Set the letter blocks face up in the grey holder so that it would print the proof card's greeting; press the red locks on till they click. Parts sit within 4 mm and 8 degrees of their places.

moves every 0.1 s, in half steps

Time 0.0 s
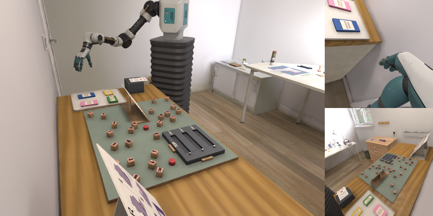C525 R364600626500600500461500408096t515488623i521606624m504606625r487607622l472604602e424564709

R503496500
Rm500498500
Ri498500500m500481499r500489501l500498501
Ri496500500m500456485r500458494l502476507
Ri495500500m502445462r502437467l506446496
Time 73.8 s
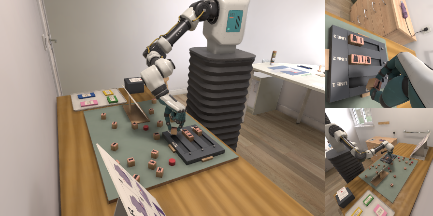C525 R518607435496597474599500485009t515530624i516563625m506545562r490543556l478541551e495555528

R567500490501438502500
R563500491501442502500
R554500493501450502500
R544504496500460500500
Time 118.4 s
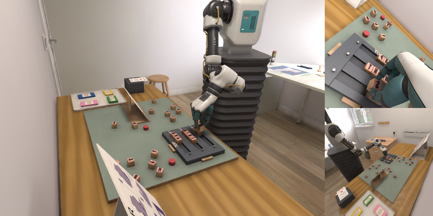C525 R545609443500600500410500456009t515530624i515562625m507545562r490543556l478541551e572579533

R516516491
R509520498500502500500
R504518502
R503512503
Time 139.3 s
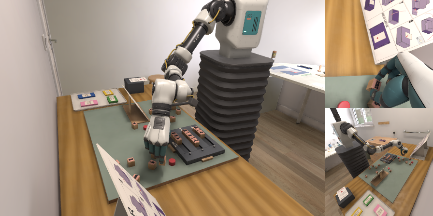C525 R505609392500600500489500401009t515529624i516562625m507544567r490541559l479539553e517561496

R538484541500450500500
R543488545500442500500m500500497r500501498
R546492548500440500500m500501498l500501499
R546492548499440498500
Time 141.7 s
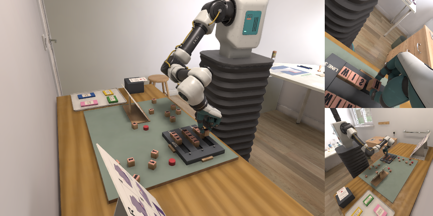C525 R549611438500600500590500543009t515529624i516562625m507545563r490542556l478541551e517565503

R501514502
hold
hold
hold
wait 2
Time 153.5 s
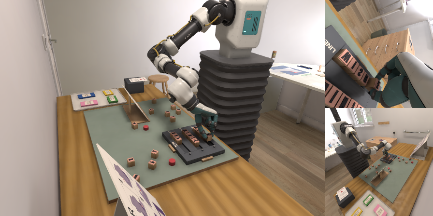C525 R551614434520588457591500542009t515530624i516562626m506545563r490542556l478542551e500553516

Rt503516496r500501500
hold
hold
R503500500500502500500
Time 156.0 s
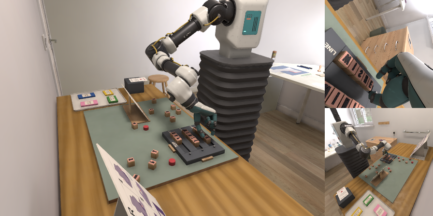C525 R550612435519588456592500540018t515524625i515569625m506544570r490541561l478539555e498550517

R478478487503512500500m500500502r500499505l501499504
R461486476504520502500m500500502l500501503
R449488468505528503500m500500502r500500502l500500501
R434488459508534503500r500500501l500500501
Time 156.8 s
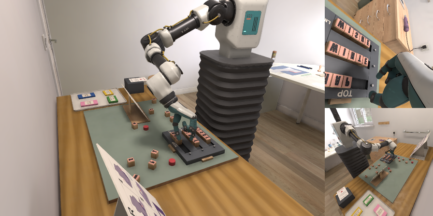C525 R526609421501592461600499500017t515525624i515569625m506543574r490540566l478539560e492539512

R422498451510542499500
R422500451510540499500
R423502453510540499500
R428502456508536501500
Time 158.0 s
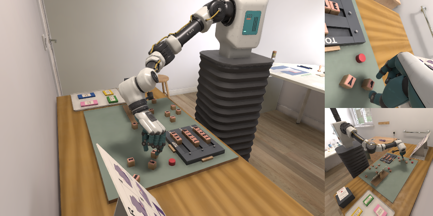C525 R495611403487597477587500450017t515525624i515569625m506543574r490540566l478539560e503547498

hold
hold
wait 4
R503502492500498503500
R506508479
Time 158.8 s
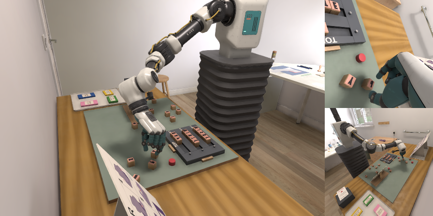C525 R494611403487596477587500451017t515525624i515569625m506543574r490540566l478539560e504547497

R510516478500496500500
R508522485
R505530496
R501532502t500504500i500495500
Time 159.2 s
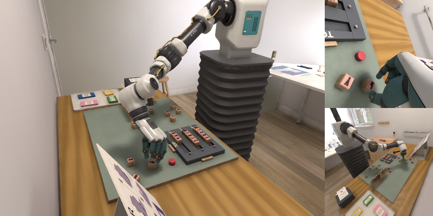C525 R496615399487597477588500452017t515525624i515569625m506543574r490540566l478539560e510550490

R503524503
R503512503i500495500
Rt499504500i500495500
Ri500497500
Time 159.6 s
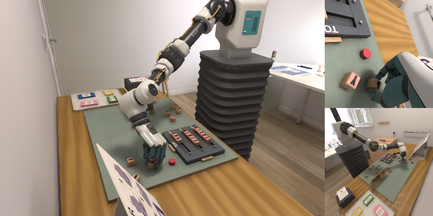C525 R496620399487596477588500452011t515528624i515564626m506543574r490540566l478539560e513550488

Rt500501499i500497499
Rt501507498i501492497m500500499r500500499l501500499
R501488502t501512497i502487496m500500497r500500497l501500497
R501476502t501514496i502487496
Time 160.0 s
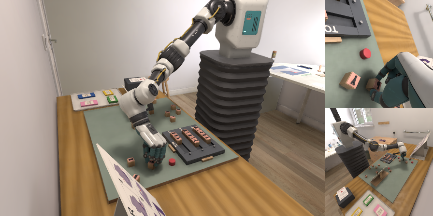C525 R496620399487596477588500452009t515529624i515562625m507543573r490540565l479539558e513550488

R503460503m500500497r500500497l501500497
R502452506t502514496i502487496m500500497r500500497l501501497
R504452507500506500500m500500497
R508458509500514500500m500500497r500500497l500500498
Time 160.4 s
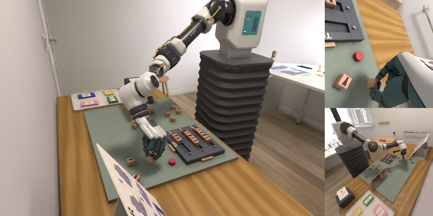C525 R495613399487596477588501452009t515529624i515562625m507544570r490540561l479539555e508549492

R513468512500524500500m500500497r500501497l500500498
R519478516500532500500
R521486519500538500500m500500497r500501498l500501498
R524490519500542500500
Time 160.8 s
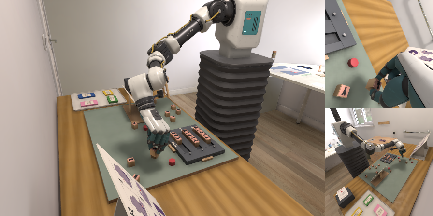C525 R498608401483596480578501437009t516529624i515562625m507544566r490541558l479540553e501548503

R524492519499544498500
R524494519499544498500m500501498r500501499l500501499
R524494519500546500500
R526496518500548500500
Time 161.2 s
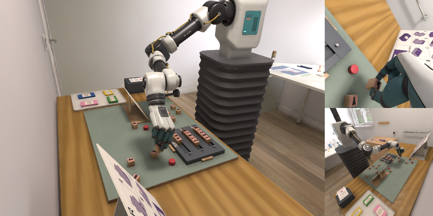C525 R502607406477596487552501414009t516529624i515562625m507545563r490542557l478541551e498548511

R527496519500552500500r499501499l500501500
R527494522500556500500
R528494523500558500500
R527496522498560501500
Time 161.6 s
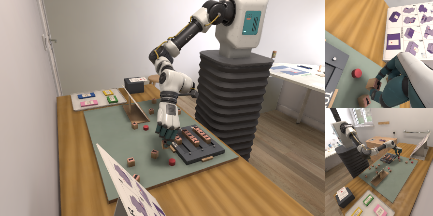C525 R508607410474597496516500401009t516529624i515562625m507545563r490542556l478542551e503557515

R527496522498560501500
R529496522500560500500
R527498522500560500500
R527500522500560500500
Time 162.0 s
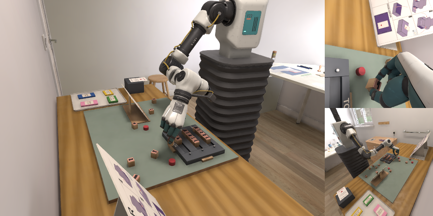C525 R513606415475597506474500403009t516529624i515562625m507545563r490542556l478542551e517569514

R527502522501560502500
R527502522501560502500
R528502523501560502500
R525502523501558502500
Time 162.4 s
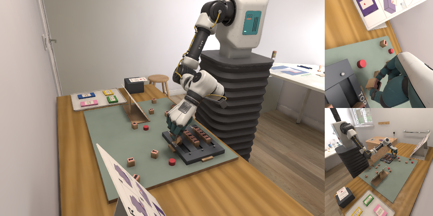C525 R518607420480597516436500423009t516529624i515562625m507545563r490542556l478542551e533577510

R524502522501552502500
R521502519500546500500
R516504515500538500500
R513506512500530500500
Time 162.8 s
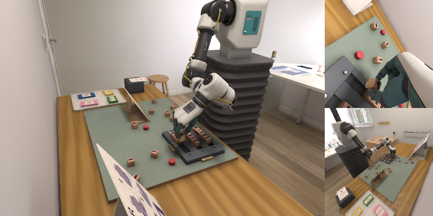C525 R522608424486597522414500449009t516529624i515562625m507545563r490542556l478542551e543579505

R509510508501520502500
R505514506501512502500
R504518505
R503520503
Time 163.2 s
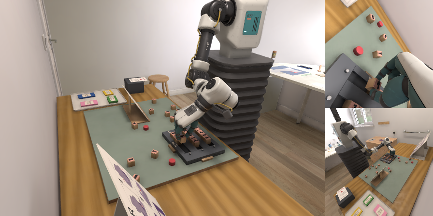C525 R524612425488596524409499458009t516529624i515562625m507545563r490542556l478542551e546579504

R501512502
hold
hold
R500502503499500498500
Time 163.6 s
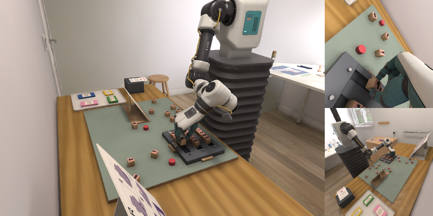C525 R524614425488596524409499458009t516529624i515562625m507545563r490542556l478542551e547579504

R497506505
R498508507
R500508506
R501508504
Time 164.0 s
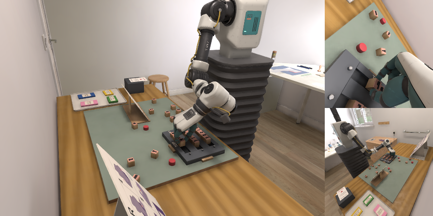C525 R523616426489597523409500458009t516529624i515562625m507545563r490542556l478542551e546579505

R501506504
R500504506
R500504506
hold
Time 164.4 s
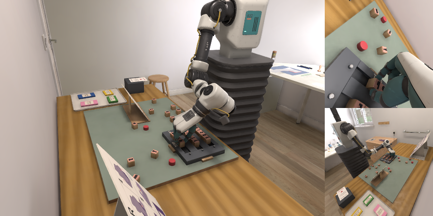C525 R523618427489597523409500458009t516529624i515562625m507545563r490542556l478542551e546580506

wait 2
R501498502t500507498i501493498
R501500502t500499500i500499500
Rt500498500i500502500
Rt500497500i500504500
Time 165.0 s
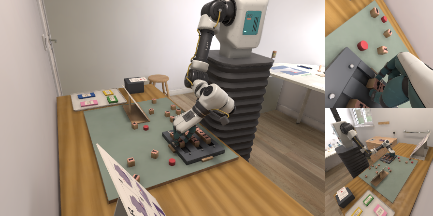C525 R523618427489597523409500458011t515528624i515563625m507545563r490542556l478542551e546580506

R501490502
R501480502t500498500
R501468502t500499500i500502500m500499505r500500503l501498503
R500464500i500502500m500498507r500499504l500499503
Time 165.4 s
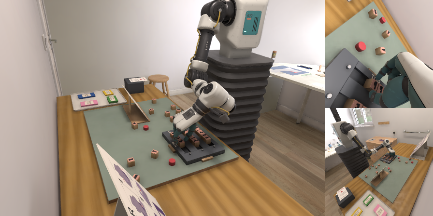C525 R523616427489597523409500458015t515525624i515567625m507545563r490542556l478542551e545579506

R493468495499506498500m500498508r500498507l500499504
R485476492496516498500m499500505r500500504l500499502
R473482487493528498500m499501504r500501503l501498504
R462484483489538496500m500500502r500500502
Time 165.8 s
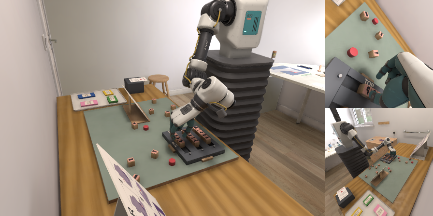C525 R520611426491597522407500464016t515525624i515569625m506543572r490541563l478540555e542577502

R452486478486546496500m500500502r500500502
R448490476485552497500l501500502
R444494474484556500500m500501501r500499501
R445496476483556502500r500499501
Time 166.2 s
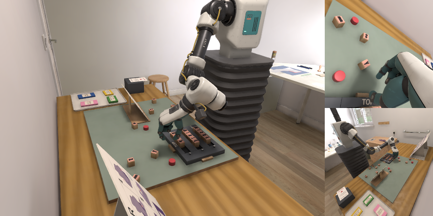C525 R509609420500599513400500502016t515525624i515569625m506543574r490541565l479539559e538571493

R452500478484550503500
R458502481487544503500
R466504485490534503500
R474502488493528504500
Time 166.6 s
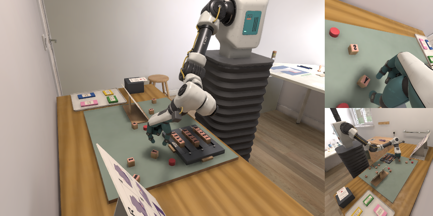C525 R500610415501600503406500534016t515525624i515569625m506544574r490540566l479539559e537565485

R484500493494518502500
R492498497496512501500
R496496501
hold
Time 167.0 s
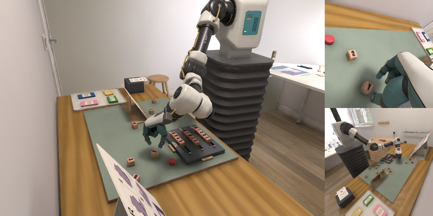C525 R497611413501600500410500543016t515525624i515569625m506544574r490540566l479539559e537563482

hold
hold
R503514503
R503532503
